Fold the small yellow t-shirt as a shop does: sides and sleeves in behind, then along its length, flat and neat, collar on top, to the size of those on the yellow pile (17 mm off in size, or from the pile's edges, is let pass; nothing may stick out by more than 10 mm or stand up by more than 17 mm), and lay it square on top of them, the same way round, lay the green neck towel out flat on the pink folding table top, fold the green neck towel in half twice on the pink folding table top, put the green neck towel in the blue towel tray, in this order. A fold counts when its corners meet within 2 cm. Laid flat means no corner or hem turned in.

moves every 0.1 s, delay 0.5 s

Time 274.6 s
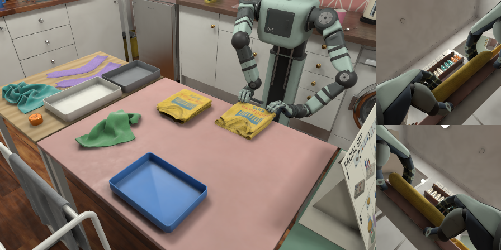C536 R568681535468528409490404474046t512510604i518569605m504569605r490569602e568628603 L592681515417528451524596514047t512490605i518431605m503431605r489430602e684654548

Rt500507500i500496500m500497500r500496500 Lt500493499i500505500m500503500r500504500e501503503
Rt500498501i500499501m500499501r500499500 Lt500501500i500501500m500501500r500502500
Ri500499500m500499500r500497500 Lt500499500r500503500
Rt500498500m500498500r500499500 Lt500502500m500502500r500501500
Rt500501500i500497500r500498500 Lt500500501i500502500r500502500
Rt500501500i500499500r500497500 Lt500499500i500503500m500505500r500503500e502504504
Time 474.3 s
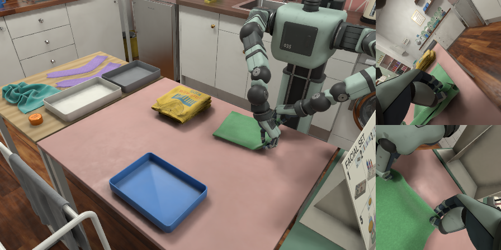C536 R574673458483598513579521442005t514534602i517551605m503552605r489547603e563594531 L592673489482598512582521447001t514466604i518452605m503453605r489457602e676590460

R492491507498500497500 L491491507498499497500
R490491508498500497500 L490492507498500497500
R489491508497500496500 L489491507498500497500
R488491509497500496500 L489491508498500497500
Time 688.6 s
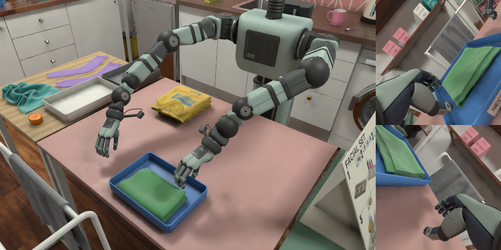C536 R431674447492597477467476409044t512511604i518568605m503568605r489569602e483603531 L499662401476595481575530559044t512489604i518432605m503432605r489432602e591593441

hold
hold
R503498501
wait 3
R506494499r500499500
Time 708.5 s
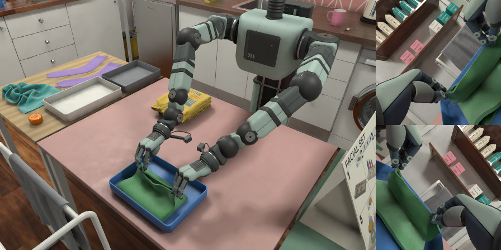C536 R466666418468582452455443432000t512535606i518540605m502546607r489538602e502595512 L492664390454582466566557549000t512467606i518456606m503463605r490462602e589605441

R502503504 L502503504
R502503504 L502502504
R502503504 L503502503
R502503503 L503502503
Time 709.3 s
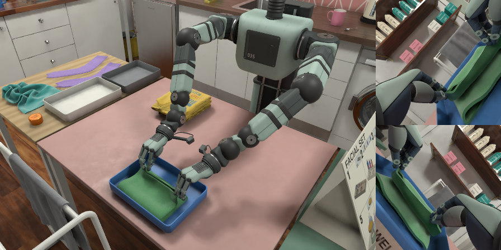C536 R468670422468582452455443432000t512535606i518540605m502546607r489538602e502595513 L494668392454582466566557549000t512467606i518456606m503463605r490462602e590606441

hold
R501500502t502513495i499495498 L502500502t501486495i499510497m500502499
R502501503501500499500t501512496m501494497 L502501503t501487496i499509497
R502502504503500498500t501511497i499496499 L503501504t501488496m500501499
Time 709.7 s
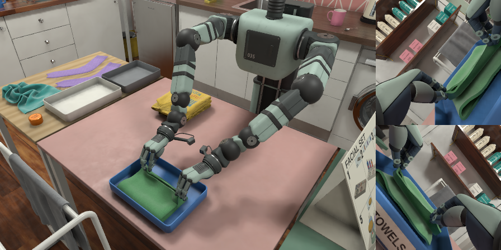C536 R469671422468582452455443432000t512535606i518540605m502546607r489538602e502596513 L495670393454582466566557549000t512467606i518456606m503463605r490462602e590607441

R502502504503500498500t501510497 L503501504t501489496i499507497
R503502504502500498500 L503501503
R503502504503500498500 L503502503t501490497
R502502504504500498500m501494498 L503503504
R502501504504500498500 L503502505
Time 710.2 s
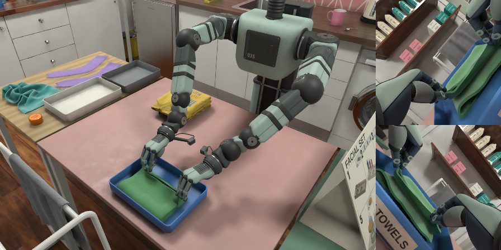C536 R469672423469583453454443431000t512535605i518540605m502546607r489538602e502595513 L495670393454582466566557549000t512467606i519457606m503463605r490462602e591607441

R503501504503500497500t501510497 L503502505
R502501504503500497500i500497499 L503500504i499501500m500501500
Rt501507498i500499500m501496498r500502500 L502500503t502494498i500499500m500499500r500498500
R501499501502500499500t501505498i500501500r500503500 L501499502500500499500t501495499m500498500
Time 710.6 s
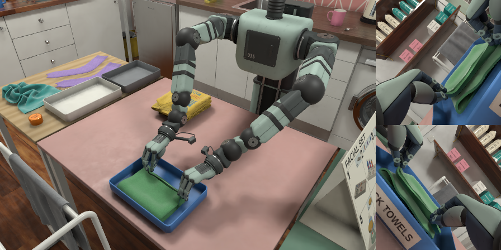C536 R470673424472586458452449428000t512535606i517540605m502546607r489538602e502594513 L496672394454582466566557549000t512466605i518461604m503463605r490462602e592607440

Rt501499499i500506501m501500498r500507500 L501499502501500499500t501500499i500493502m500494500r500493500
R500498500501500499500t501503498i500502500m501497498r500503500 L500498502501499499500t501497499i500498501m500498500r500497500
Rt501500498i501509501m501500498r500505500 L500498502501499498500t501500499i500494501m500495500r500495500
R499498500501500500500t501503499i501506501m500498499r500501500 L500497503502499497500t501499500i500499500m501499500r500499500
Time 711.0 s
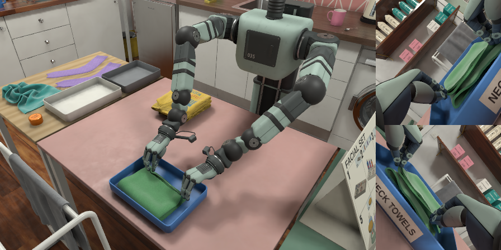C536 R471674426475589462451454426000t512534606i517540605m502545607r489538602e501593513 L497673396454582466566557549000t511466605i518461604m503462605r490462602e592607440

R500498500501500500500t501500499i501511500m500502499r500504500 L500498502502499497500t501502500i500495500m501496500r500496500
R500499501501500499500t501501499i501511500m500500499r500502500 L500498502502499497500t501500500i500497500m500499500r500499500
R500499501501500499500t501497499i500514498m501503499r500505500 L500498502503499497500t501502500i500496500m500496500r500496500
R500498501502500499500t500498500m501501499r500502500 L500498502503499496500t501499500m499500500r500501500
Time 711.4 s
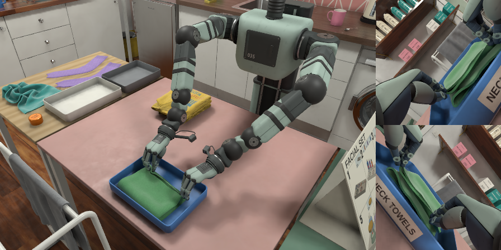C536 R471674425476590464450457425000t512532605i517540605m503545606r489543602e501593513 L497673396456583467566556550000t511466605i518458605m503458605r490457602e592606440

R500499500503500498500t500495501i499511499m500504499r500505500 L500499502503499496500t501502500i500492501m500497500r500497500
R500500500503500497500t500494501i499509499m500505499r500505500 L500500503503499495500t501499500i501494501m500501500r500501500
R500502501504500497500t500492500i499511499m500508499r500508500 L500501502504498495500t501503500i500493500m501497500r500497500
R500502501505500497500t500495500i500507500r500505500 L500501502505498494500t501499500i500498500m500501500r500501500
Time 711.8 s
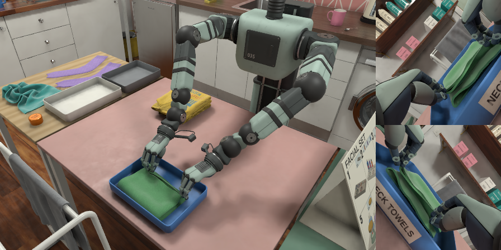C536 R471674425477591465450458424002t513533604i518547605m503547605r489546602e502593513 L497672397459586468568551552000t511467605i517458605m504455605r490454602e591604440

R501502501506500496500t500493500i500507500m500508499r500506500 L501501502505499494500t500503500i500495500m500497500r500497500
R500502501506500496500t500494500i500505501m500506499r500505500 L500501502504499494500t500505500i500494500m500495500r500495500
R500503501506500496500i500503501m500505500 L501501501504499495500t500509500i500491500m500491500r500491500
R501503501505500496500i500499502 L501501502504499495500t500510500i500491499m500491500r500491500
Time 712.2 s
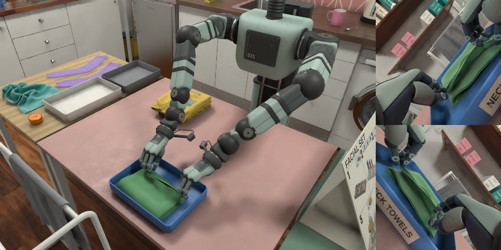C536 R471674425480593469448463422017t513528604i517560603m504554605r489552602e502593513 L497673397466590473570543556001t512468605i517456606m503453605r490453602e589603441

Rt500499500i500497502m500501501 Lr500493500
Ri500495501m500499501
Ri500494501
Ri500493500m500498501 Li500499500m500499500
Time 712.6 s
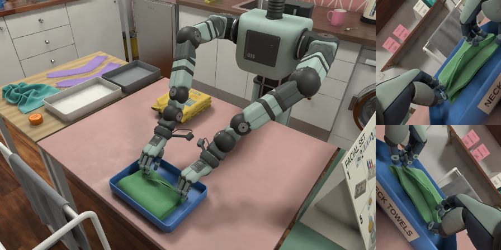C536 R471676425485596477447472420031t513521604i517567603m504562604r489558602e503594512 L497674398474594478572534560007t512470605i517451606m503451605r490450602e587602443

R501500502501500500500i500493500m500498501
Ri500493500m500498501
Ri500493500
hold
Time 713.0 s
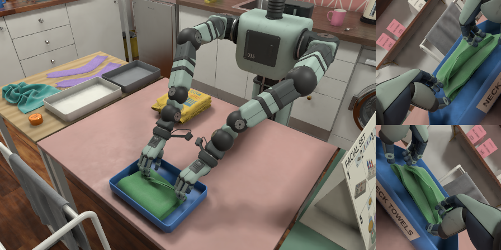C536 R471676425488597481446477419034t513519604i517567605m504564604r489560602e503595512 L497674398478596481573528562025t512479605i517442605m503442605r490441602e585602444

Ri500496499m500499500
R500499501499500500500
R500498502499500501500 L500498502
R500497502499500501500 L500497502
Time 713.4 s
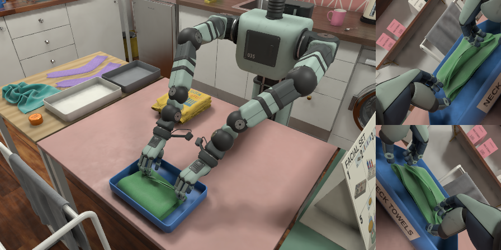C536 R471676425488598482446478419030t513519604i518561606m503560605r489560602e503595512 L497674398478596481573529562026t512480605i518441605m503441605r490441602e585602444

R501496502i500501500 L501496501
R501495502499500500500 L501495501
R502494502t500501500m500499500r500499500 L501494501
R502493503501500500500i500501500 L501493502
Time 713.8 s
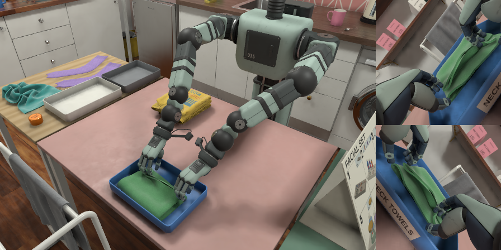C536 R471676425488597481446477419027t513519604i518557605m503560605r489560602e503594512 L497674398478596481573529562026t512480605i518441605m503441605r490441602e585601444

R502492504502500499500m500498500r500498500 L501492502500501500500
R503492503503500498500t500502500i500499500r500496500 L501490502
R502491503503500498500t500504500i500498500r500493500 L501490502501501499500t500501500i500499500m500499500r500499500
R501490502t500501500i500501500r500499500 L501491502501501499500
